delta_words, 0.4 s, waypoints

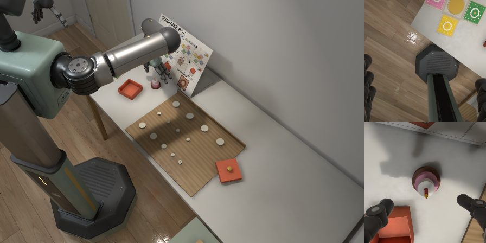R -146 1154 1139, 0 100 0, 84 0 -54, 81, tips 0 -50 144, 23 93 137, 0 49 146, -23 97 134. L -625 856 1192, 0 100 0, 95 0 -31, 126, tips 0 76 145, 23 -74 147, 0 -74 147, -23 -74 147. Base. Camera 1252, 1 82 58, 100 -1 0

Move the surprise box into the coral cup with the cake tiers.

R right 0 tipaway 0 open 45t500477501i500482509m500525501r500477513 L right 0 tipaway 0 B500500500
